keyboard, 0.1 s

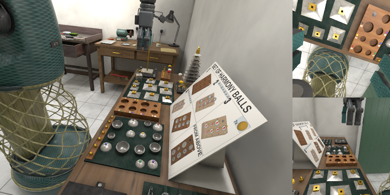R 4 152 708, 0 100 0, -11 -1 -99, 112. Camera 429, 4 52 85, 100 -8 0

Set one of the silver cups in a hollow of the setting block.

> a1 f3 s18 k1 e1
